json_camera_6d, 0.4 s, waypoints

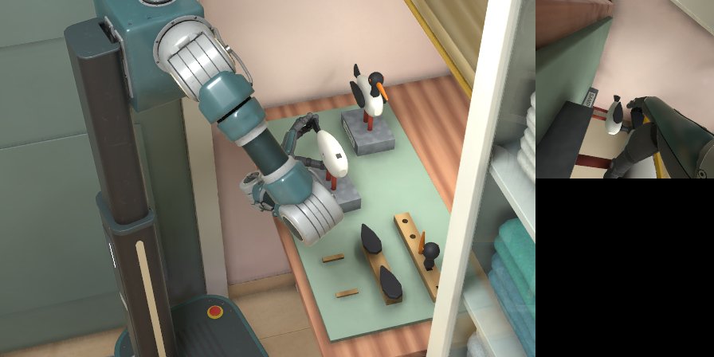R 131 -80 2041, 94 -15 31, -29 -82 49, 96, tips 15 -20 119, 21 112 121, 4 109 122, -12 112 119, -28 110 98. Base. Camera 2290, -3 -71 -70
{"arm": {"position": [0.131, -0.080, 2.041], "rotation": [-0.184, 0.549, 0.815, -0.292, -0.822, 0.489], "gripper": 0.096, "thumb": [0.015, -0.020, 0.119], "index": [0.021, 0.112, 0.121], "middle": [0.004, 0.109, 0.122], "ring": [-0.012, 0.112, 0.119], "little": [-0.028, 0.110, 0.098]}, "base": [0.000, 0.000, 0.000]}

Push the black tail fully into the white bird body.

{"arm": {"position": [0.125, -0.080, 2.040], "rotation": [-0.183, 0.548, 0.816, -0.291, -0.823, 0.488], "gripper": 0.096, "thumb": [0.015, -0.023, 0.116], "index": [0.021, 0.116, 0.118], "middle": [0.004, 0.117, 0.119], "ring": [-0.012, 0.117, 0.115], "little": [-0.028, 0.115, 0.095]}, "base": [0.000, 0.000, 0.001]}
